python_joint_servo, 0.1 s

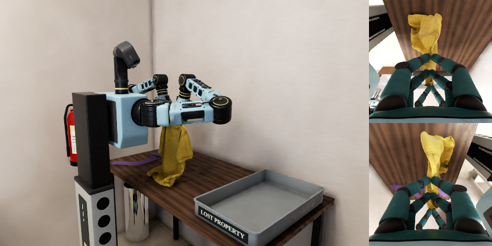R joints 92 47 -65 127 110 -95 -97, 338 -83 325, 0 26 -97, -100 -1 0, 0, tips 19 -7 132, 19 8 132, -19 5 131, -19 -5 131. L joints 98 38 -71 123 -71 91 89, 337 36 325, 0 -26 -97, 100 0 0, 0, tips 18 9 131, 19 -7 132, -19 -8 131, -19 3 131. Torso joints 738. Base. Camera -483 -1104 562, 63 75 -18, 77 -64 0
right.servo_j([1.608, 0.816, -1.133, 2.210, 1.911, -1.660, -1.686])
right.gripper.move(0.000)
right.move_thumb(0.019, -0.007, 0.132)
right.move_index(0.019, 0.008, 0.132)
right.move_middle(-0.019, 0.005, 0.131)
right.move_ring(-0.019, -0.005, 0.131)
left.servo_j([1.706, 0.656, -1.244, 2.142, -1.247, 1.589, 1.546])
left.gripper.move(0.000)
left.move_thumb(0.018, 0.009, 0.131)
left.move_index(0.019, -0.007, 0.132)
left.move_middle(-0.019, -0.008, 0.131)
left.move_ring(-0.019, 0.003, 0.131)
torso.move(0.738)
base.move(0.000, 0.000, 0.000)

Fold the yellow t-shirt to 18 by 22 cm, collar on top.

right.servo_j([1.572, 0.817, -1.201, 2.164, 1.809, -1.615, -1.767])
right.move_thumb(0.019, 0.011, 0.122)
right.move_index(0.019, -0.019, 0.116)
right.move_middle(-0.019, -0.018, 0.116)
right.move_ring(-0.019, 0.019, 0.116)
left.servo_j([1.659, 0.655, -1.299, 2.097, -1.347, 1.556, 1.472])
left.move_thumb(0.018, -0.009, 0.122)
left.move_index(0.019, 0.020, 0.116)
left.move_middle(-0.019, 0.015, 0.118)
left.move_ring(-0.019, -0.020, 0.116)
